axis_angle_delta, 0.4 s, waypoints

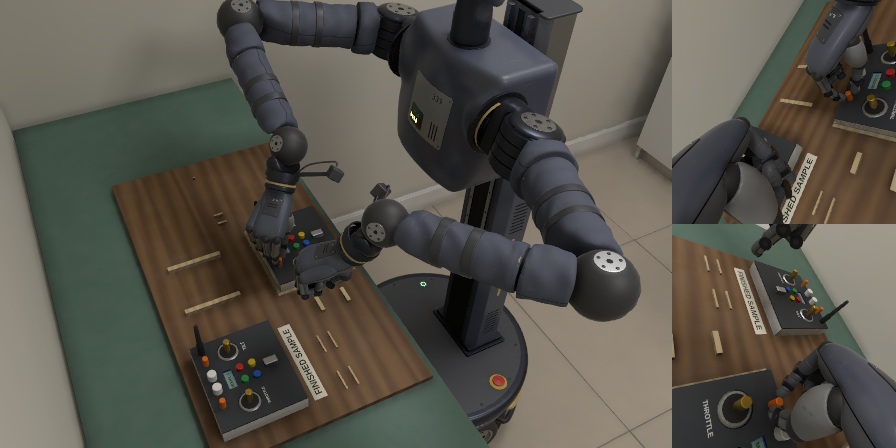R 467 45 65, 1 2 -100, 71 71 2, 3, tips 15 34 125, 16 60 125, 6 45 63, -10 43 56, -22 42 51. L 456 214 138, 0 0 -100, -81 59 0, 0, tips 21 -44 80, 17 -47 124, 6 -44 75, -10 -40 66, -22 -39 59. Base. Camera 764 894 1018, -32 -64 -69, -90 44 1

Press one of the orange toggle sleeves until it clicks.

right gripper: 0.8; thumb: 0.0 -0.3 0.0; index: -0.1 0.2 0.0; middle: 0.0 -0.1 0.6; ring: 0.0 -0.2 0.5; little: 0.0 -0.2 0.5
left position: 0.0 0.0 0.0; thumb: 0.0 0.0 0.0; index: 0.0 -0.1 0.0; middle: 0.0 0.0 0.1; ring: 0.0 0.0 0.1; little: 0.0 0.0 0.0
base: 0.0 0.0 0.0
